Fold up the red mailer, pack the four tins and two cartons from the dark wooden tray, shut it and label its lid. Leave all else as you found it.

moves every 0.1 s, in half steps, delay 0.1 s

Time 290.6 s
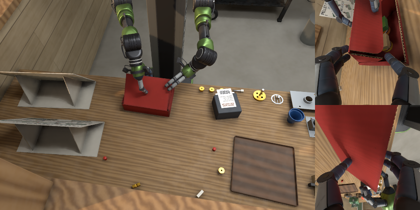C560 R478728412528596502516494599073t500454646i512544647m488545646e445680513 L509730411422549460516576563082t500550646i512451647m488451647e551681508

R499502502 L554472521
R501508504493504502500 L568474516
R502512507488506505500 L581476510
R503516509486506506500 L584480506
R505518512484506506500i500495500 L574482504
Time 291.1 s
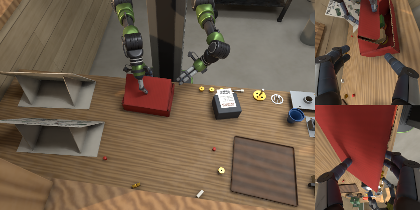C560 R478730413526597496518499598073t500454646i512544647m488544646e445681516 L525724414422549460516576563082t500550646i512451647m488451647e550681510

R503520509484504506500 L548488502
R503520509484504506500 L523494501
R502514507488502505500
hold
Ri500495499
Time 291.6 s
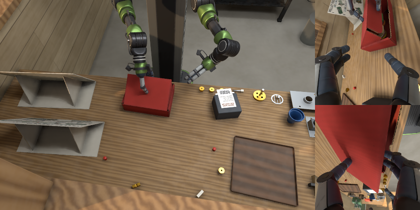C560 R478733415522597486520510598073t500454646i512544647m488544646e444681522 L531723415422549461516576563082t500550646i512451647m488451647e550681509

Rt500502499
hold
R500504500 L498500499499498498500
R501510504496500505500t500502500i500495500 L500510487494490492500
R502516509493500510500i500495501 L500518471490478484500
R503524511495500517500t500502501 L506522454482466478500
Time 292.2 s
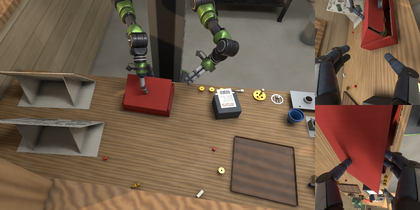C560 R479734415519597484519513597073t500454645i512545646m488545646e443681523 L531725412427551455516577562082t500550646i512451647m488451647e550681511

R504526514499502516500 L507520444475456474500
R505524518507502511500t500503501 L510508440468452476500
R504520522516502503500 L512492441463450478500
R503516518521502498500t500505501 L510474445457452483500
R500516513522500496500t500506500i500497500m500497500 L508460452453456488500
